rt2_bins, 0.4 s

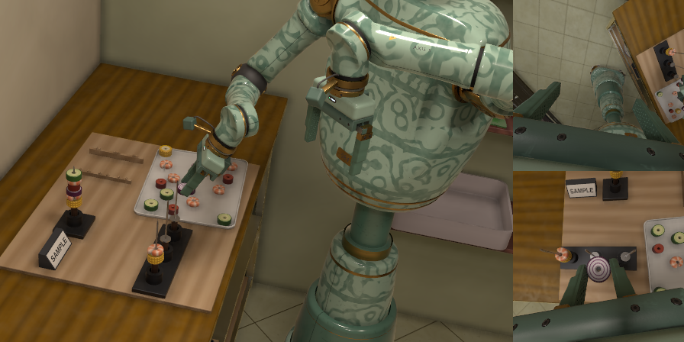R 415 -216 226, 41 -27 -87, -55 -83 0, 34. L 409 210 560, 0 0 -100, 0 -100 0, 110. Base. Camera 1271 1033 1254, -54 -64 -54, -80 58 12

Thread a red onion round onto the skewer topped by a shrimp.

0 191 160 126 129 128 121 188 128 128 128 128 128 128 0 128 128 128
